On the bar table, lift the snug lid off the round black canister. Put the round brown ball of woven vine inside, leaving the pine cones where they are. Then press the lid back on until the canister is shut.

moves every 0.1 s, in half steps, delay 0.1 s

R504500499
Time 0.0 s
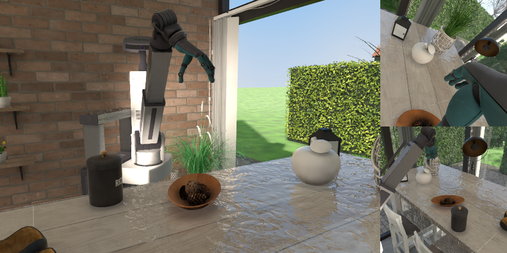C509 R506494497500600499596500472093t515490622i521603619m504605623r487605619l472601598e473463517

hold
Ri501500500r500493502l500498501
R503500500i502500500m501500500r500464501l501481507
Rm502500500r501442485l504457503
Ri502500500m502500500r503438464l509439482
Rr504460461l509450468
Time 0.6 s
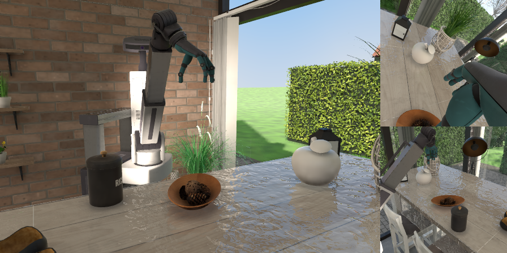C509 R506494497500600499596499472093t515490622i523603619m505605623r487572621l473583605e473463517

Rr503482471l507473470
Rr501495487l503492483
Rr500498494
R494508495500506500500t500504500i500497501m500496500l501499497
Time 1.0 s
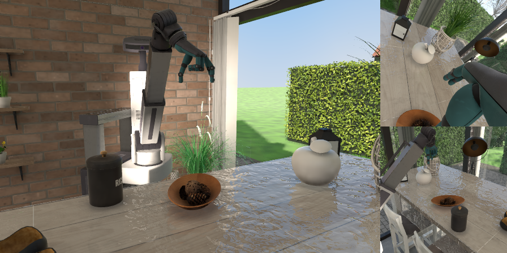C509 R506494497500600499596499472093t515490622i524603619m506605623r491532582l481534575e473463517

R476520487500514500500t500507500i500494502m500493500r500500498
R458530478500524500500t500510500i500491503m500490500l501500499
R444538473500530500500t500511500i500492502m500489500
R438542470501534502500t500511500i500491502m500489500
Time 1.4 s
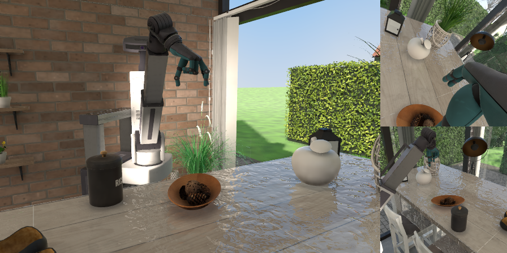C509 R502497495501600499594499465090t515495622i524599620m506600623r491531578l481532571e468467518

R437542469500534503500t500512500i500491501m500489500
R437542469498534501500t500510500i500489501m500489500
R437542469498534501500t500508500i500489500m500488500
R437542469501534502500t500506500i500489500m500488500
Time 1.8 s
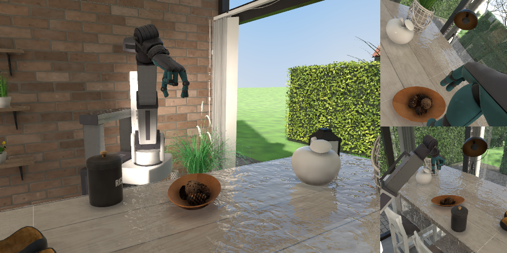C509 R485507487501600499580499440060t515510622i524586623m506585623r491531578l481532571e458476518

R438542470501536502500t500505500i500490500m500495500
R437542469498536501500t500505500i500495500m500496500
R437544469498534501500t500506500i500497500
R439542469500534503500t500502499i499497500m500495499r500500499
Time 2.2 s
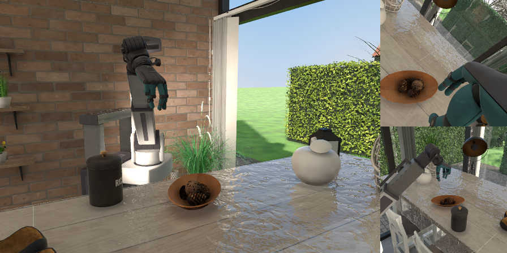C509 R470517480501600500561499421042t515517622i524574623m506575623r491531578l481532571e449484518

R437542469500534503500t501516496i499488499m500488497r500499496l501500497
R437542469500534503500t500498500i500499500m501500500r500500499l501500500
R437542469500536503500t500499501i500503500m500503501r500500501
R437544469500536503500t499495502
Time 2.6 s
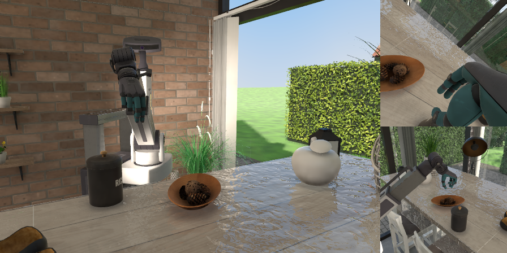C509 R458525474501600500542500409026t516526621i523567623m506567621r491531577l482532569e441493516

R438542470498534501500i500503500r500500501
R438542470498534501500m500501500
R439542469501534502500
R446536472501530502500
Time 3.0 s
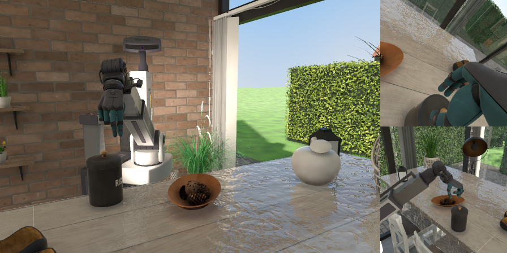C509 R441536466501600500513500401036t515522622i523573623m506573623r491531578l482532570e435501513

R459526480498524501500
R478516489498514501500
R494506495500506503500
hold
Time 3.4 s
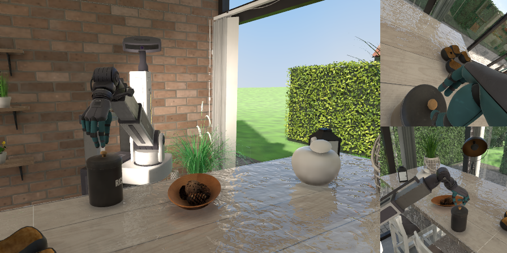C509 R431543461501600500496500400036t515522622i524573623m506573623r491531578l482532570e430506510

hold
hold
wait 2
R506498501
hold
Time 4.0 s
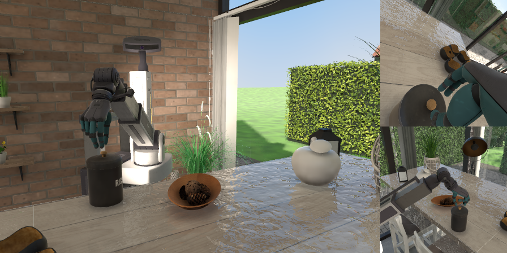C509 R431543461500600500495500400036t515522622i524573623m506573623r491531578l482532570e431506510

R504498502
R504498502
hold
R503502500
R506516501
R506530501t500503500i500499500m500498500
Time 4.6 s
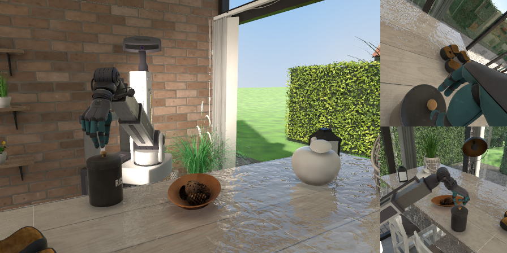C509 R432543461500600500495500400036t515522622i524573623m506573623r491531578l482532570e431507510

R506534501t500507500i500495500m500494500
R506530501500498500500t500510500i500492500m500491500
R504516502t500505500i500490500m500495500
Rt500505500i500495500m500495500
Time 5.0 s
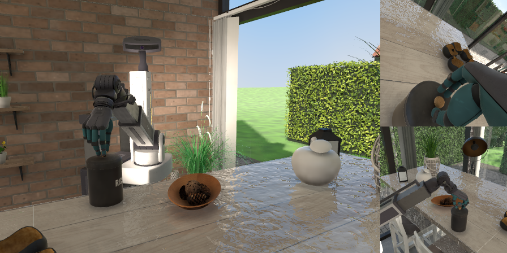C509 R432550461500600500495500400026t515528622i524569623m506568623r491531578l482532570e432513510

Rt500501500m500499500
Rt500506498i500499499m500496499r500500498l501500499
Rt501512496i499495499m500494498r500499496l501500497
Rt502516494i499493498m500492497l502499496
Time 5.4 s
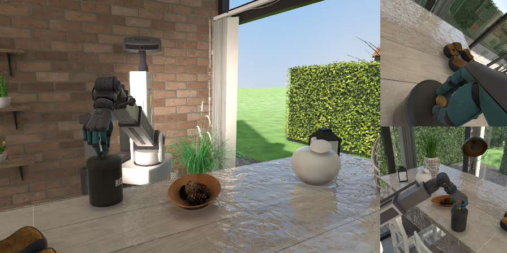C509 R432550461500600500496500400018t515531623i524564623m506564623r491531578l482532570e431513511

Rr500499496l502499496
Rt501514495m500492497r500499496l502499496
R503492500i499494499r500499496l501499496
R503482500r500499496l501499496
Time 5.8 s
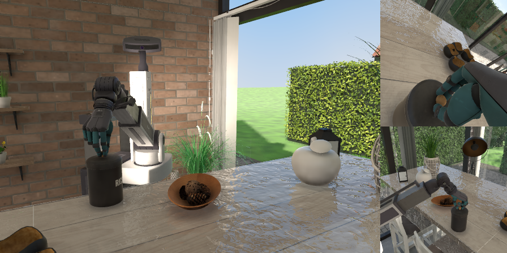C509 R432550461500600500496500400014t515533622i523562622m507563623r492530573l483531564e431513511

R503470500r500499496l501500496
R503464500r500499496l501500497
R503460500t501512496m499493498r500499496
R503464500t501511496i499496499m499494498r500499496l500500498
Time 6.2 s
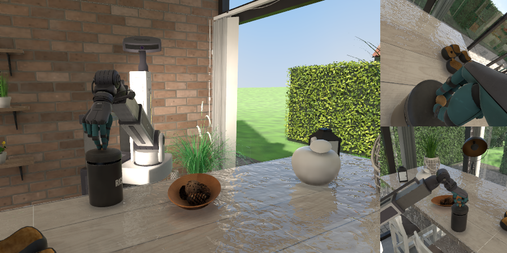C509 R432544461500600500496500400014t515533622i523562623m507563623r492529569l484530560e431508510

R504478499t501510497r500500496
R504492502t501509497i500497499m500495498l500501499
R504498502i500496499r500500497l500501499
Rt501510497i500495499m500494498r500500497
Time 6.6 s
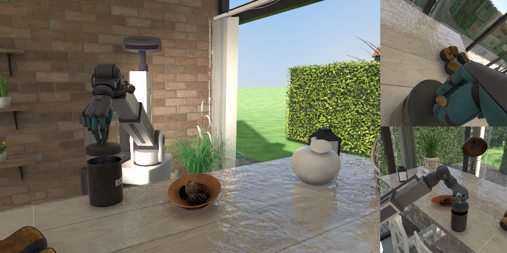C509 R432540461500600500496500400014t515533622i523562623m506563623r492528566l483530558e432504510

R507500495t501512496i499494499m500493497
R518500480500498500500t501513496
R532498463500496500500i499494499m500492497r500501498
R547498445500494500500t501512496m500493498
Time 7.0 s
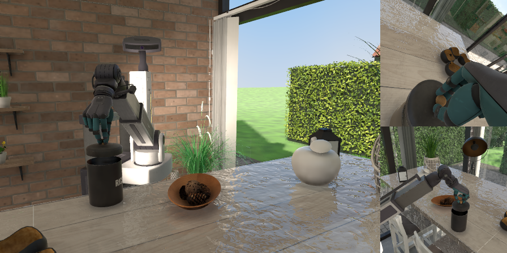C509 R435540458500600500497500400014t515533622i524562623m506563623r492528565l483531557e433504508

R558500433502492499500t501510497i499496499m500494498
R565504425502490499500t500508497i499498499m499496498
R562512428500490500500t500506498i500499500m499496499r499500500l501500502
R554536438500490500500t500505499m500497499r499500501l501500504
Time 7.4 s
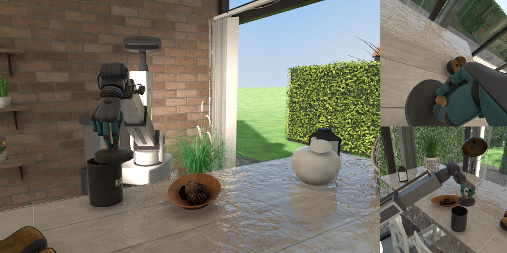C509 R447541443500600502503502400015t515532622i523562623m506562623r492529564l483531556e441503493

R543564453i500499500m500498499r499501503l501500505
R524584476499498498500r500501503l500500505
R510594493t500505499r500501503l500500505
R503598500t500504499i500499500r500500502
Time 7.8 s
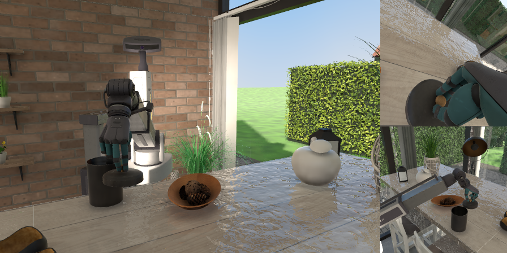C509 R454556434500600502507502400015t515532622i524562623m506563623r492530568l483531561e447513483

R502594503r500500502l501500504
R502578503
R502560503r500500501
R502542503
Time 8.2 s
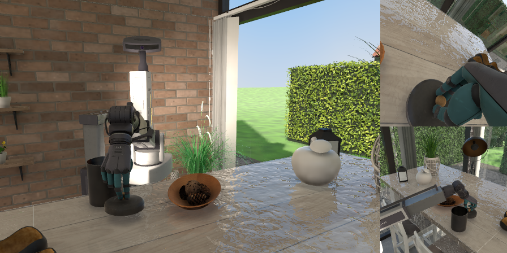C509 R454575434501600502507502400015t515532623i524562623m506563623r492530572l483531564e447531484

R503526500t500503499i499500500m500499500l500501501
R503514500t500501500i499500500l500501500
Rt500499500i500501500m500501500l500500499
hold
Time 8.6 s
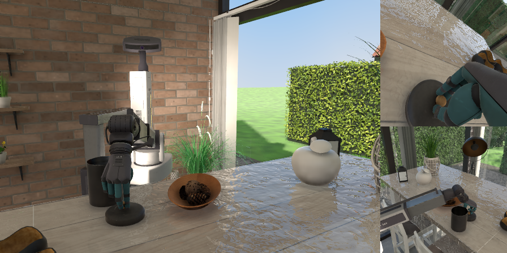C509 R454580434501600502507502400017t515531623i524563623m506564623r492530572l483531564e447538485

Rt500499500i501501500m500501500l500499500
Rt500498500i500501500m500501500
R503500500t500496500i500503500m500504500
Rt500493500i500507500m500507500r500500502l500501502
Rt500491500i500510500m500510500r500501503
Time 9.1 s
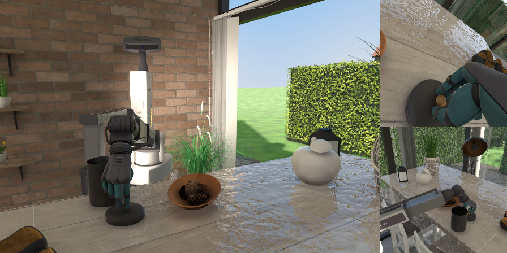C509 R454580434501600502507502400022t515529623i524565623m506567623r492530572l482530564e447538485

R502496503t500490499i500511500m500511500l500501502
R502478503t500490499i500511500m500511500r499501504l500501505
R504456502t500489500i500511500m500511500l500501505
R519438509497500500500t500489500i500511500m500511500
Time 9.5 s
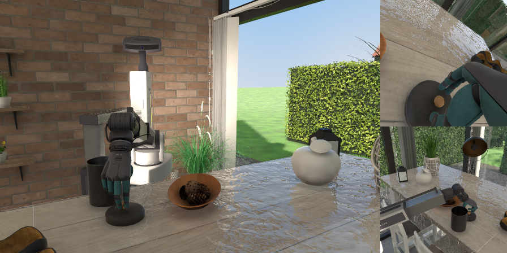C509 R454577434501600502507502400047t515517622i524578623m506580623r492531576l482531568e447536485

R538430520494502499500t500491500
R561450535492504499500m500503500
R582480547488506496500
R591496553485508496500
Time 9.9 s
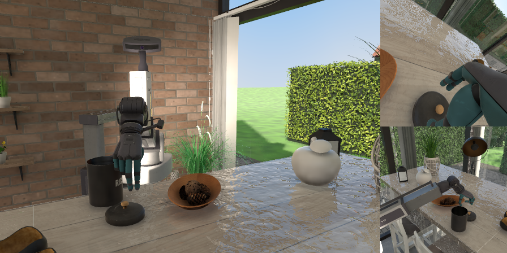C509 R464566440502600497505496400066t515507622i524588623m506588623r491531578l482532570e453526490

R592498555485508496500
R591498553487508495500
R590498552488508496500
R589498550488508496500
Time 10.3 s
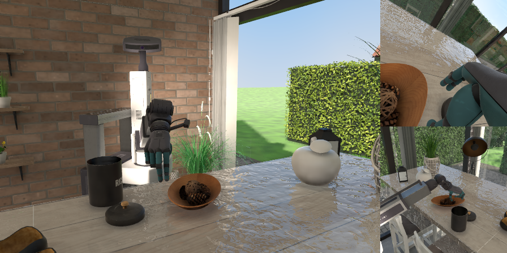C509 R483565451505599485498485401066t515507622i524588623m506588623r491531578l482532570e470530507

R585498548488506496500
R569500539490504497500
R548500527493504497500
R526500513496502498500
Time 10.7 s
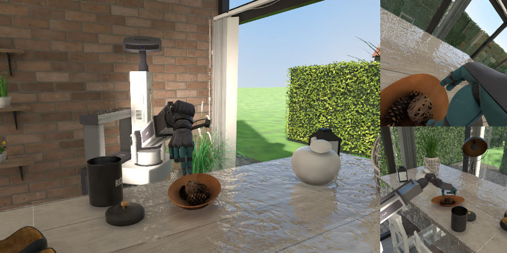C509 R500565460506597476493477403066t515507622i524588623m506588623r491531578l482532570e485533520

R511500505
hold
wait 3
R502502499
hold
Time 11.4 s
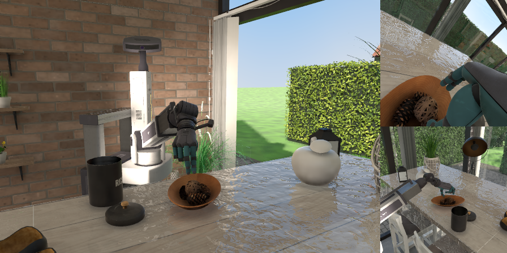C509 R502565461507597475492476403066t515507622i524588623m506588623r491531578l482532570e487533522

hold
hold
R505518497
R506536491
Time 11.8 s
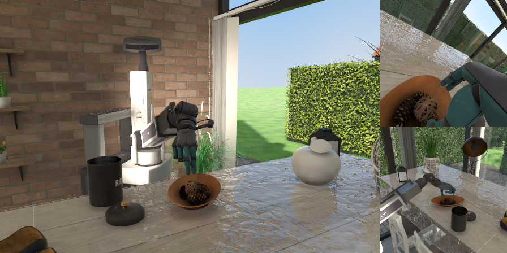C509 R502565461507597475492476403066t515507622i524588623m506588623r491531578l482532570e487533522

R506542488
R505540489t500502500m500498500
R504536492t500505500i500496500m500495500
R504530492t500509500i500492500m500492500
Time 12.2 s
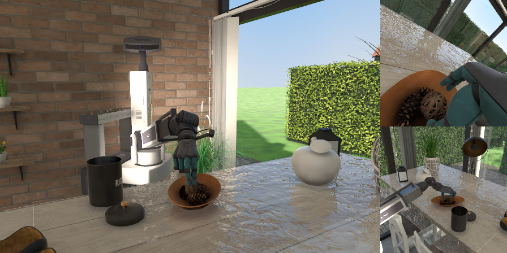C509 R502573459507597475492476403066t515507622i524588623m506588623r491531578l482532570e488540520

R504518495t500511500i500490500m500490500
Ri500490500m500489500
Rt500506500i500491500m500494500
Rt500492500i500496500m500500499
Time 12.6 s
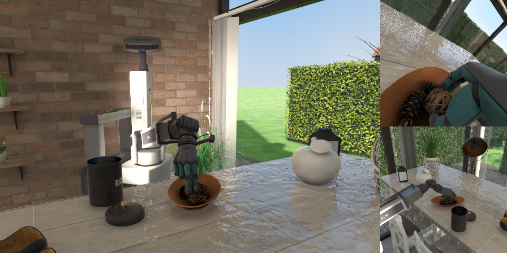C509 R502578458507597475492476403045t515517622i524577623m506578624r491531578l482532570e488544519

Rt500497500m500497499
Rt501504499i499497500m500495499r500500497l501500499
Rt501512498i499493499m500492499r500499496l501499496
Rt501512498i499492499m500492499l502499496
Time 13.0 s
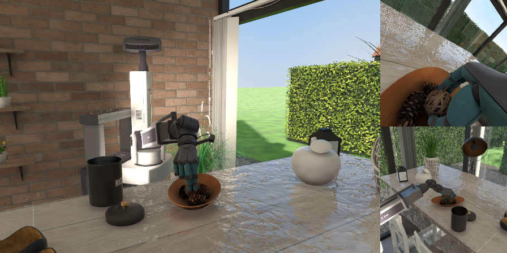C509 R502578458507597475492476403045t515514622i524574623m506575623r491531577l482532569e488544519

Rt500512498i499491499m500490498r500499496l502500496
R503498500r500499496l502500496
R503488500t500513498r500499496l501499496
R501474502m500492498r500499496l501499496
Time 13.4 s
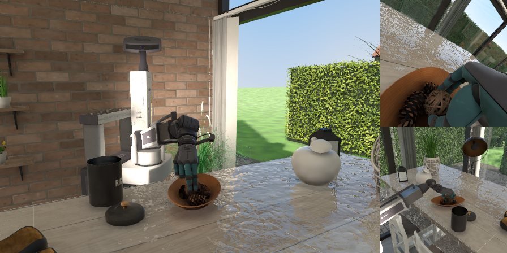C509 R502577458507597475492476403043t515514622i524571623m506573623r491530573l484531563e488544519

R493456500t500512498i500495499m500494498r500499496l500499496
R478442501503500500500t500510498i500496499r500499496
R452440502507500503500r500499496l500501498
R428444502510500503500i499495499r500500496
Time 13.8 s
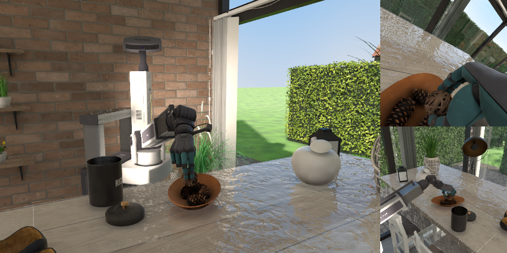C509 R498567458507597477492477403043t515514622i524571623m506574623r492529569l483530559e486536519

R415448501510498503500t500511498i499494499r500500496l500501499
R413448502510498503500t500513498m500492498
R413448502510500503500i499493499r500500497
R413448502510500503500r500500497
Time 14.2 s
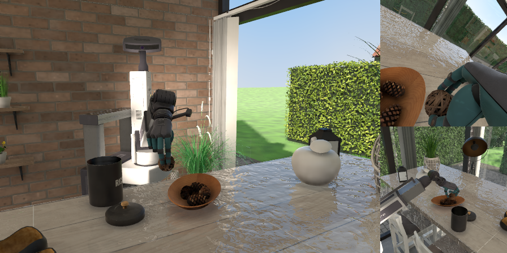C509 R479555459505599484494484401043t515514622i524571623m506574623r492529566l483531557e471524516

R413454502510500503500l501500500
R409462503510500503500
R405474503511498505500
R402484503511498505500
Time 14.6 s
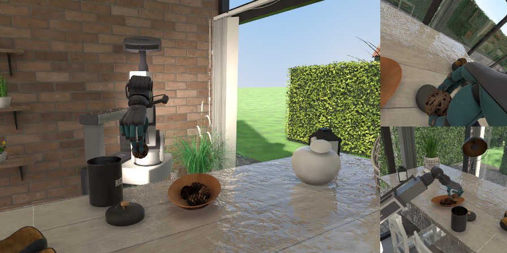C509 R458546460503600491494491401043t515514622i524571623m506574623r492528565l483531556e455513514

R403490502510500503500
R411496502510500503500
R431498502508500504500
R452498502505500504500
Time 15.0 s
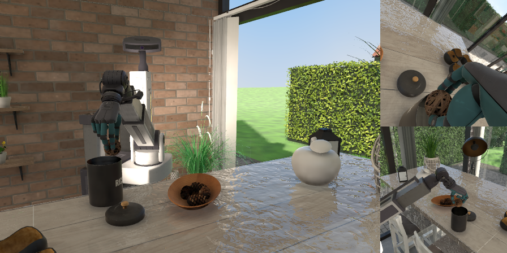C509 R439544460501600498496498400043t515514622i524571623m506574623r492528565l483531556e437509511

R477498502
hold
hold
hold
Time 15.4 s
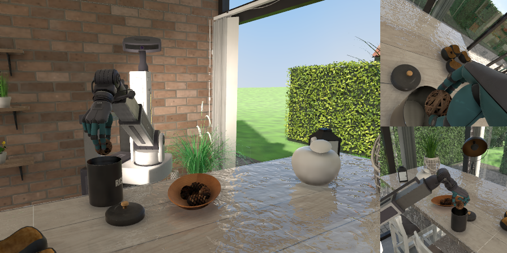C509 R432544460500600500496500400043t515514622i524571623m506574623r492528565l483531556e432508510

Rt502514497i499494499
hold
R504498502
hold
Rt500513498
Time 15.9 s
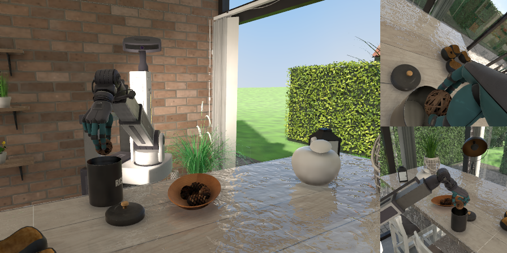C509 R432544460500600500496500400043t516515622i524571623m506574623r492528565l483531556e432508510

hold
hold
R503516500
R501534502
R501544502
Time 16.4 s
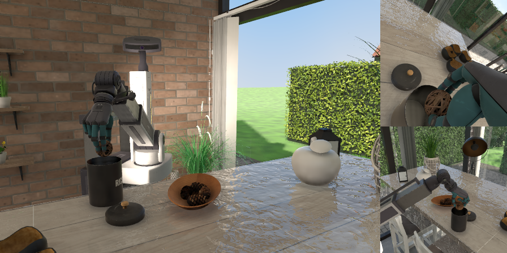C509 R432545461500600500496500400043t516515622i524571623m506574623r492528565l483531556e432509510

R501544502
R501542502
R501536502t500510499i499495500m500494499
R504522502t500503500i500498500m500498500r500500499
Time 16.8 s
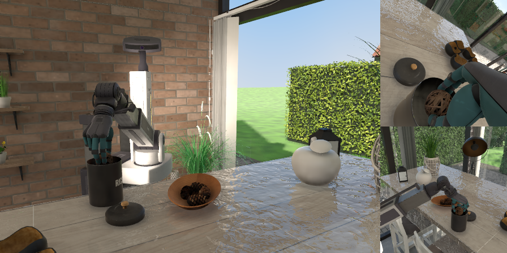C509 R432555461500600500496500400043t516515622i524571623m506574623r492528565l483531556e432518511

R504508502t500499500i500501500m500501500r500499500
R503500500r499500500
Ri500501500m500501500r500500499
Rt500499500i500501500m500501500r500500499
Rt500497500i500503500m500503500
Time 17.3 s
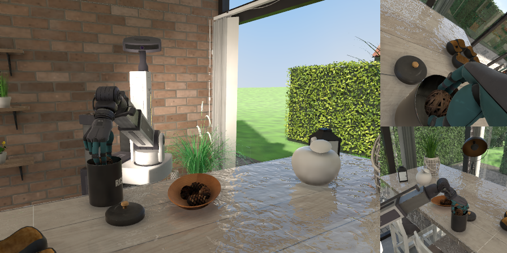C509 R432558461500600500496500400046t515513622i524573623m506575623r492528565l483531556e432520511

Rt500493500i500509500m500509500r500500503l500499503
Rt500495500i500510500l499500508
Rt500497500r499502507l499500507
Rm500504500r500501506l499502510
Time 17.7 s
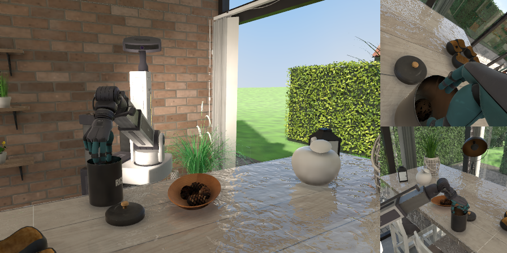C509 R432558461500600500496500400055t515510622i524578623m507581623r492528567l483530558e432520511

R503496500t499498499i499502500r500501505
R503478500m500504500r500501503l500501506
R506458498t500500499i500499500m500499500r499502504l500501504
R524456476500496500500t500505500i500495500m500494500
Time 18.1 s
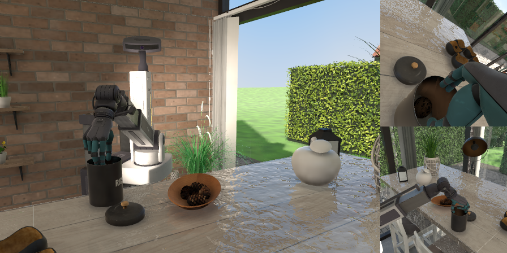C509 R432557461500600500496500400060t515509622i524584623m507584623r492529575l482532568e432518511

R548466447500492500500t500509501i500492500m500489500
R564480428500490500500t500510501i500490500m500493500
R569496425500490500500t500509500i500497500m500495500
R568514426499490498500i500496500m500497500
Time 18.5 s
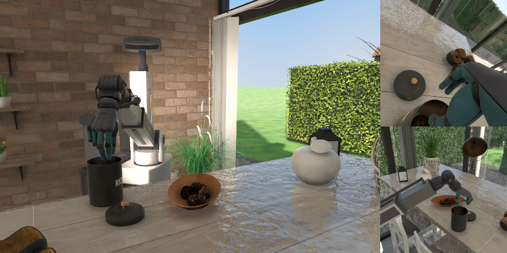C509 R441549451500600500501500400046t515516622i524577623m506576623r491531578l481532571e438511500

R564534431499490498500t500497499i500497499m500497499r500500499l501500500
R546562453t500493500i500497500m500499500r500500499
R524584478t500497500i500499500m500499500r500500499
R510576493t500502500r501500500
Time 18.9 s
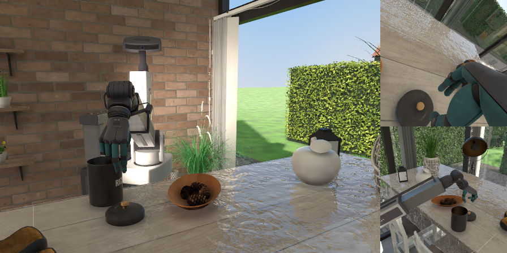C509 R453554437500600501507501400039t515519622i524573623m506573623r491531578l481532571e447517486

R504554499t500504500r500500501
R502528503498498501500t500502500r499500500
R502510503t500505499i500498499m500498499r500500499l501500500
R504500502500500500500t500501500i500501500m500501500r500500499
